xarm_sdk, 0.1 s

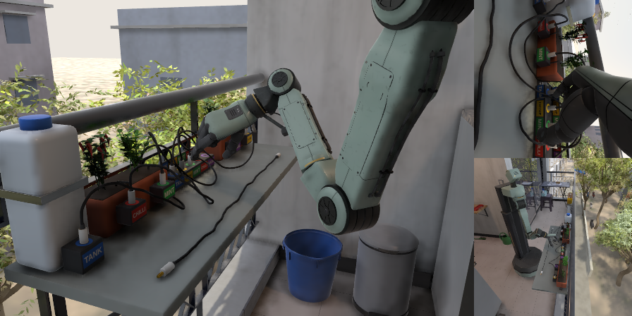R 586 -26 91, 60 -5 -80, 21 97 10, 51, tips 21 8 149, 19 105 150, 8 53 89, -13 49 80. Base. Camera -155 613 371, 68 -68 -28, -70 -71 0
arm.set_servo_cartesian([585.8, -26.3, 91.2, 173.2, 36.4, 164.0])
arm.set_gripper_position(379)
arm.move_thumb(20.5, 8.5, 148.6)
arm.move_index(19.3, 105.2, 150.1)
arm.move_middle(7.7, 52.6, 89.3)
arm.move_ring(-13.4, 48.6, 80.0)
base.move(0.0, 0.0, 0.0)

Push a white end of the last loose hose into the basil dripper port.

arm.set_servo_cartesian([577.3, -31.3, 96.1, 173.3, 30.8, 158.0])
arm.set_gripper_position(397)
arm.move_thumb(19.5, 6.5, 148.6)
arm.move_index(19.3, 105.4, 150.4)
arm.move_middle(7.5, 52.1, 89.1)
arm.move_ring(-13.4, 48.8, 80.1)
